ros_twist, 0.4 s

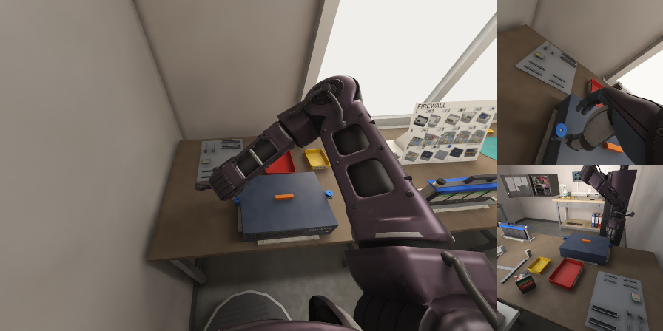R 459 -43 164, -1 0 -100, 91 -42 -1, 42, tips 13 14 104, 20 67 105, 5 69 105, -8 34 55, -18 33 50. Base. Head -12 48. Camera 129 -18 660, 65 -14 -74, -21 -98 0

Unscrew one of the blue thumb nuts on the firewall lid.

twist: {linear: {x: 0.002, y: -0.004, z: -0.060}, angular: {x: -0.01, y: -0.01, z: -1.23}}
gripper: {position: 0.047}
thumb: {thumb_x: -0.002, thumb_y: -0.036, thumb_z: 0.004}
index: {index_x: 0.000, index_y: 0.018, index_z: 0.000}
middle: {middle_x: 0.000, middle_y: 0.015, middle_z: 0.002}
ring: {ring_x: 0.000, ring_y: 0.000, ring_z: 0.006}
little: {little_x: 0.003, little_y: 0.000, little_z: 0.005}
cmd_vel: {linear: {x: 0.000, y: 0.000}, angular: {z: 0.000}}
head: {pan: 0.00, tilt: 0.00}
